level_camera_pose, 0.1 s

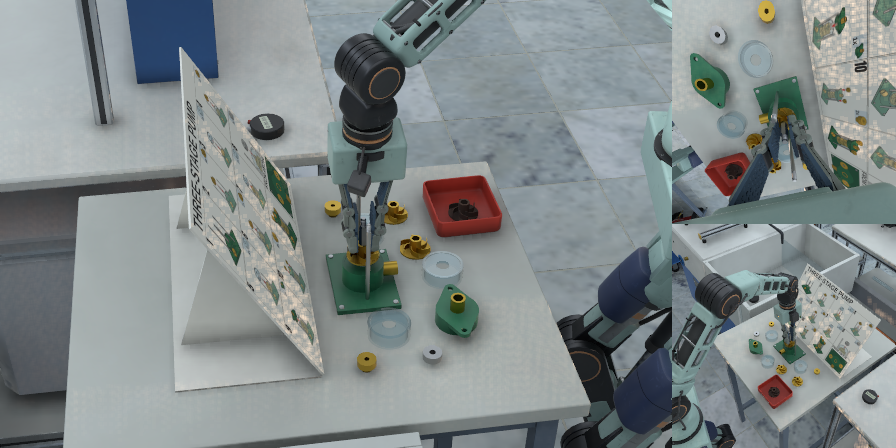R 33 971 1201, -2 100 9, -99 0 -13, 16. Base. Camera 1059, 0 62 78, 100 0 0
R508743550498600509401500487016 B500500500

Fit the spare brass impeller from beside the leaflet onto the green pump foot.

R508746550498600509401499487007
